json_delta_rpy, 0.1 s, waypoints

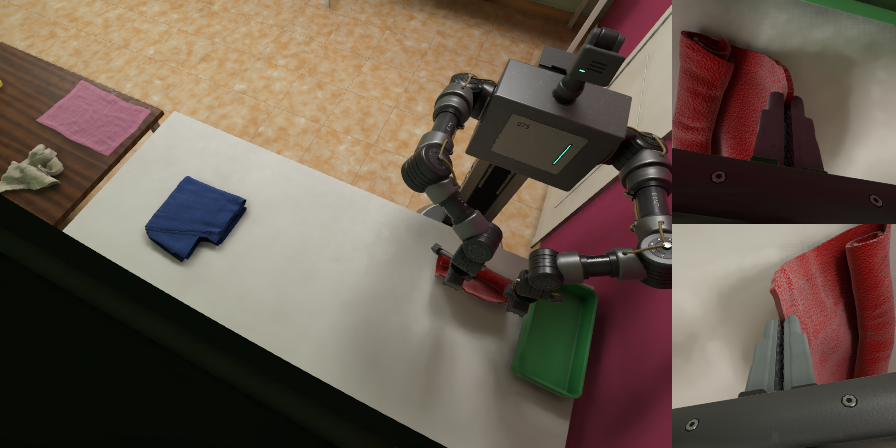R 537 -63 139, -7 0 -100, -100 0 7, 3. L 518 145 114, -8 12 -99, 100 1 -8, 3. Base. Camera 1048 -227 1272, -41 -20 -89, -45 90 1

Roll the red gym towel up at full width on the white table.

{"right": {"position": {"x": -89.7, "y": -4.7, "z": 36.1}, "rotation": {"roll": 0.0, "pitch": 0.5, "yaw": 0.0}, "grip": 0.04}, "left": {"position": {"x": -69.6, "y": -5.3, "z": 28.5}, "rotation": {"roll": -1.3, "pitch": 0.5, "yaw": 0.0}, "grip": 0.04}, "base": {"forward": -0.1, "left": 0.0, "turn_left": 0.0}}
